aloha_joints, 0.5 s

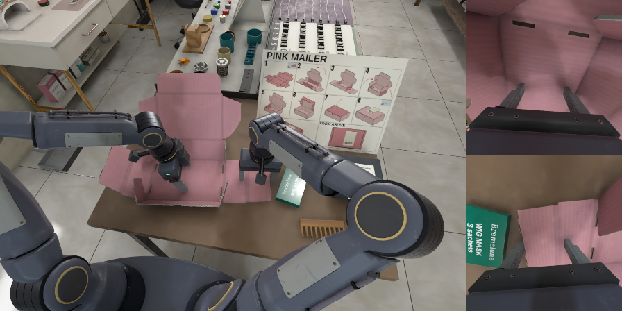R joints 33 29 51 106 -42 67 30, 428 -197 15, 0 6 -100, -12 99 6, 81. L joints 4 33 40 108 -37 55 -24, 403 23 16, 4 -20 -98, 98 19 0, 80. Torso joints 412. Base. Camera 49 -205 677, 56 12 -82, 16 -99 -3
[0.065, 0.580, 0.700, 1.882, -0.637, 0.954, -0.415, 0.73, 0.578, 0.508, 0.895, 1.846, -0.740, 1.175, 0.516, 0.74, 0.412, 0.000, 0.000, 0.000]

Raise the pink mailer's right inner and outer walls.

[0.065, 0.595, 0.686, 1.890, -0.653, 0.928, -0.403, 0.73, 0.653, 0.472, 0.996, 1.781, -0.590, 1.234, 0.428, 0.73, 0.410, 0.000, 0.000, 0.000]
